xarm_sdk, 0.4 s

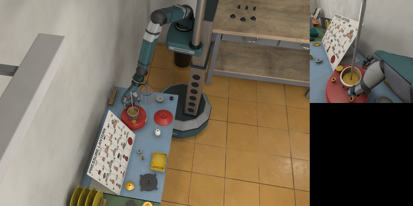R 250 618 145, -28 39 -88, 78 62 3, 58, tips 15 -3 124, 15 97 125, 7 43 70. Base. Camera -226 1664 1763, 17 -56 -81, -96 -29 0
arm.set_servo_cartesian([249.7, 618.0, 144.8, 178.2, -28.6, 129.2])
arm.set_gripper_position(517)
arm.move_thumb(15.2, -3.5, 124.4)
arm.move_index(15.1, 97.0, 125.3)
arm.move_middle(6.6, 42.7, 69.8)
base.move(0.0, 0.0, 0.0)

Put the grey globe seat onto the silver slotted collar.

arm.set_servo_cartesian([274.1, 581.4, 153.2, 176.0, -26.1, 129.7])
arm.set_gripper_position(512)
arm.move_thumb(15.3, -3.1, 124.4)
arm.move_index(15.1, 96.4, 125.4)
arm.move_middle(6.6, 43.8, 73.0)
